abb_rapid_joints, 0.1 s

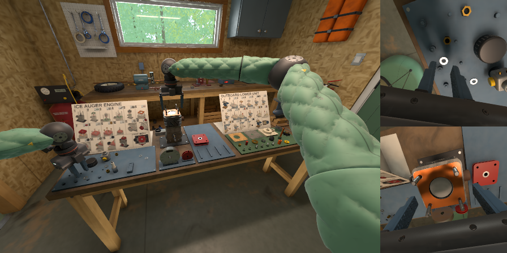R joints 112 31 -104 87 -71 88 -126, 858 -103 242, 1 1 -100, -1 -100 -1, 102. L joints 105 65 -110 119 -88 81 -68, 661 353 46, 0 0 -100, 86 -51 0, 28. Torso joints 524. Base. Camera 150 -20 517, 83 -23 -50, -26 -97 0
T_ROB_R: MoveAbsJ [112.2,30.9,-104.0,87.1,-71.5,87.9,-125.8], vmax, fine, tool0;
T_ROB_R: g_MoveTo 102.1;
T_ROB_L: MoveAbsJ [105.0,65.4,-110.4,119.2,-88.3,80.8,-67.8], vmax, fine, tool0;
T_ROB_L: g_MoveTo 28.0;
Set_torso [523.5];
Set_base [0.0,0.0,0.0];

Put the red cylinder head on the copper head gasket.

T_ROB_R: MoveAbsJ [114.2,33.7,-103.5,88.4,-70.5,90.2,-126.3], vmax, fine, tool0;
T_ROB_R: g_MoveTo 110.0;
T_ROB_L: MoveAbsJ [105.1,65.4,-110.4,119.3,-88.3,80.8,-67.8], vmax, fine, tool0;
